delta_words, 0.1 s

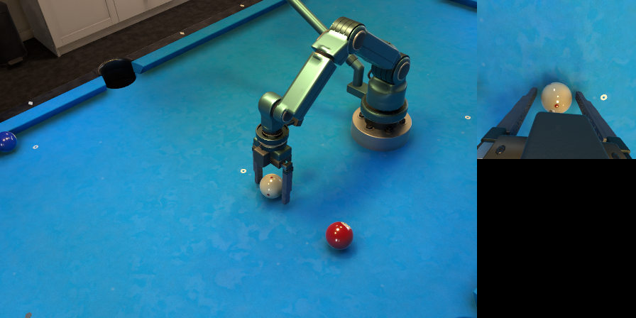R 15 794 747, -4 100 -3, -65 0 76, 80. Camera 815, -5 68 73, 100 8 0

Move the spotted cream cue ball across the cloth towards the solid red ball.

R up 9 tipaway 0
